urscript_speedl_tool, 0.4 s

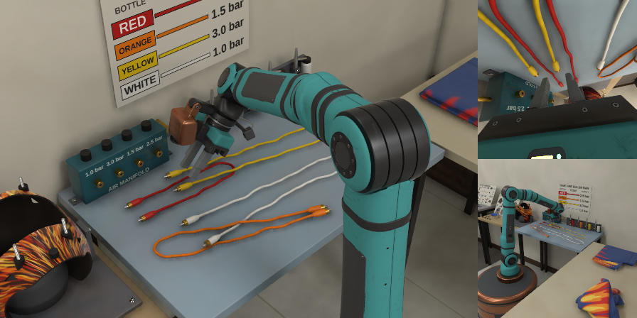R -123 936 1141, -53 80 -29, 49 0 -87, 32. Camera 992, -1 62 78, 100 1 0

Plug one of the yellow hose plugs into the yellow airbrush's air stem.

speedl(in_tool([0.001, 0.003, 0.016, 0.00, 0.02, 0.00]), a=5)
rq_move(197)
